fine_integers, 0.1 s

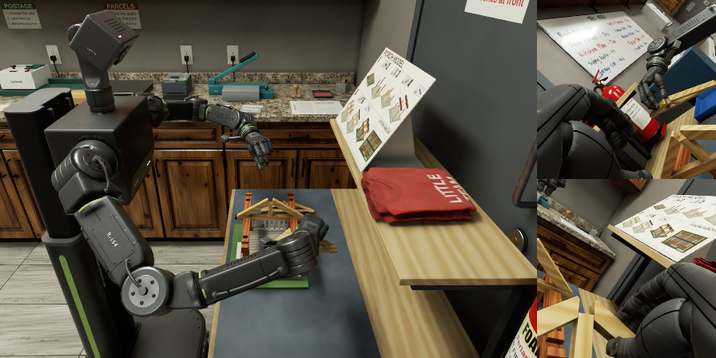R 580 -188 232, 8 55 -83, 40 75 53, 13, tips 12 29 105, 17 54 107, 2 53 106, -8 34 56, -18 33 50. L 465 96 281, 32 -53 -79, -30 73 -61, 30, tips 13 -18 105, 20 -61 106, 5 -60 105, -8 -34 56, -18 -33 50. Base. Camera 481 -918 812, 0 87 -50, 100 0 0
58021,-18790,23170,-6388,-28911,-8980,1255,1157,2857,10518,1698,5438,10670,199,5307,10646,-830,3354,5565,-1803,3272,5041,46463,9566,28090,-5800,27228,-9116,3011,1262,-1799,10459,1990,-6107,10560,489,-6033,10494,-807,-3392,5570,-1794,-3271,5047,0,0,0

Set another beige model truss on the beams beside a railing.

57548,-14104,27645,-5618,-28006,-11506,0,1139,3518,10334,1684,5109,10597,239,5015,10528,-889,3337,5518,-1760,3278,4991,47372,3694,30696,-4057,25835,-8789,3051,1226,-1861,10461,1927,-6132,10556,443,-6091,10492,-820,-3343,5507,-1747,-3278,5004,-3,-5,2
